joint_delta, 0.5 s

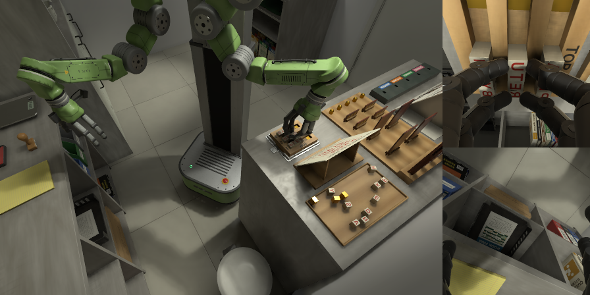R joints 7 -5 54 68 109 160 12, 503 -251 119, 0 0 -100, 0 100 0, 126, tips 18 -74 147, 18 74 147, -18 74 147, -18 -74 147. L joints 94 -49 71 80 83 -154 -145, 135 424 60, 29 -20 -94, 54 84 -1, 14, tips 18 16 147, 18 -14 147, -18 -12 146, -18 11 146. Torso joints 728. Base. Camera 750 458 736, -52 -30 -80, -45 89 -4

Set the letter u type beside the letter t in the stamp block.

R500501500499500500500500 L500500498501500501499506t500503500i500496500m500496500r500503500 B500500500
